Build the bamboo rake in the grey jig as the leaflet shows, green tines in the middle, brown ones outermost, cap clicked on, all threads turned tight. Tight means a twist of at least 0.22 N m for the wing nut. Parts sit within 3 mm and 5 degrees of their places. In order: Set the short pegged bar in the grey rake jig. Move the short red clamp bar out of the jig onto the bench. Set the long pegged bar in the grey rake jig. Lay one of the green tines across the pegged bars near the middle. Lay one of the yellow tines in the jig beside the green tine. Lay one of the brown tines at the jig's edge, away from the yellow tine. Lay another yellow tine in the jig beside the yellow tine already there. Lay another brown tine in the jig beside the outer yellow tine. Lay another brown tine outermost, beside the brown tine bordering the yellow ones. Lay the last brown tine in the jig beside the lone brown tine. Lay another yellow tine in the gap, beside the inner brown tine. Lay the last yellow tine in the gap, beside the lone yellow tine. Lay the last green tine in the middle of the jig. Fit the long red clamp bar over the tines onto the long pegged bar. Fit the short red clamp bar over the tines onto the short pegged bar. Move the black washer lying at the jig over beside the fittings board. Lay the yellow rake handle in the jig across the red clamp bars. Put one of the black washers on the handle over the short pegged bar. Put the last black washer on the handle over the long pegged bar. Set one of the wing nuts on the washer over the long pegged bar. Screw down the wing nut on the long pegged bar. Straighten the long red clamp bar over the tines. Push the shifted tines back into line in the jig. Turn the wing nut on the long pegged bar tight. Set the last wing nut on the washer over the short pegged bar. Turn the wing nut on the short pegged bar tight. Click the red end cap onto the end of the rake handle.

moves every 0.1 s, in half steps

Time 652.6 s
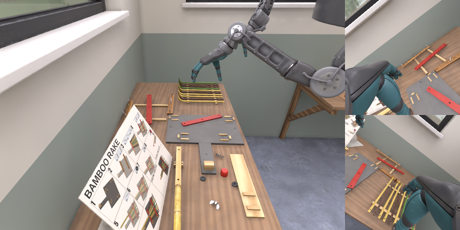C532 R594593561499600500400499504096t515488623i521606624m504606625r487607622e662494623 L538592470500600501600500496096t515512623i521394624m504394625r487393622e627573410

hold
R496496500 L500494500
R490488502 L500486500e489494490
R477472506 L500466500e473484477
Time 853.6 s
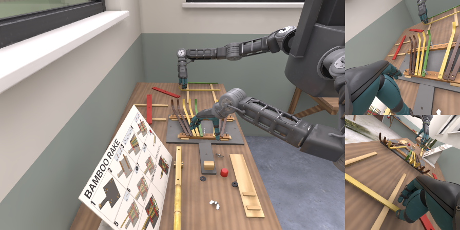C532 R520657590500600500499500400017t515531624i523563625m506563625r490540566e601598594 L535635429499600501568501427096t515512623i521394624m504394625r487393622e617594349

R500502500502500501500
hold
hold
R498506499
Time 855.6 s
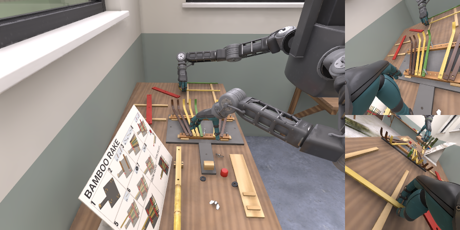C532 R520663590500600500499500400008t515535624i524558625m506558625r490540559e600600592 L534635429499600501568501427096t515512623i521394624m504394625r487393622e617594349

R500482500
R499468502
R499456502r500501498
R502438496500504500500
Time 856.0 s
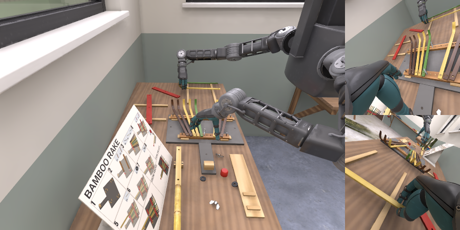C532 R520657590500600500499500400008t515535624i524558625m506558625r490541557e602598594 L534635429499600501568501427096t515512623i521394624m504394625r487393622e617594349

R506420488500508500500e530482538
R515416470500520500500
R526426448500536500500
R538448425500550500500
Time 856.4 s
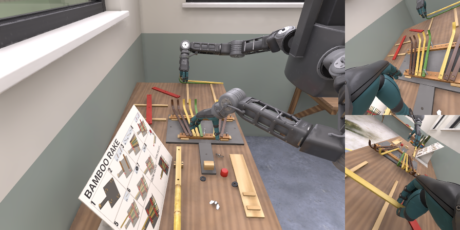C532 R522641584499600501484501401008t515535624i524558625m506558625r490542556e611596604 L534635429499600501568501427096t515512623i521394624m504394625r487393622e617594349

R546468409499560502500
R550486398497566501500
R552496394497568501500
R552498394499568502500
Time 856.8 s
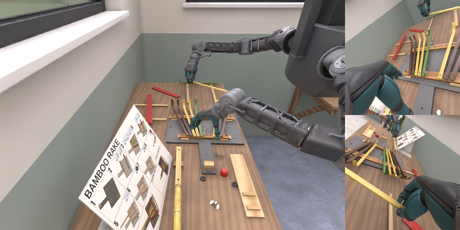C532 R532637565499600502443502418008t515535624i524558625m506558625r490542556e628595613 L535635429500600501568501427096t515512623i521394624m504394625r487393622e617594349

R554500395499566502500
R551500396497566501500e515530492
R552500394497568501500e497560471
R551500391499572502500
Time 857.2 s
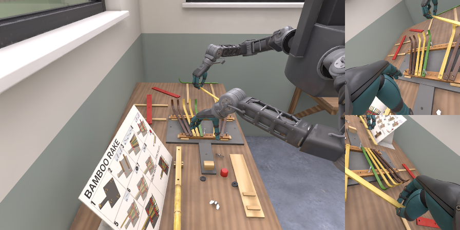C532 R543637543500600503412501453008t515535624i524558625m506558625r490542556e632600613 L534635429499600501568501427096t515512623i521394624m504394625r487393622e617594349

R549500395499572502500
R546504400499570502500 L500500500
R540514413500562500500
R534528425502550501500
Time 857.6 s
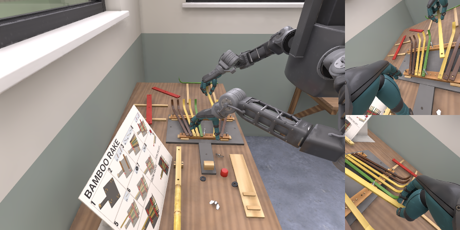C532 R552639523500600502400500499008t515535624i524558625m506558625r490542556e623616597 L534635429499600501568501427096t515512623i521394624m504394625r487393622e617594349

R523542451502534501500
R514552473502520501500
R506548492
R504534497
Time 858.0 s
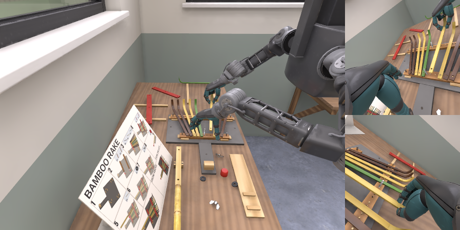C532 R555648516500600503401499516008t515535624i524558625m506558625r490542556e622624588 L535635429499600501568501427096t515512623i521394624m504394625r487393622e617594349

R500516500
hold
hold
hold
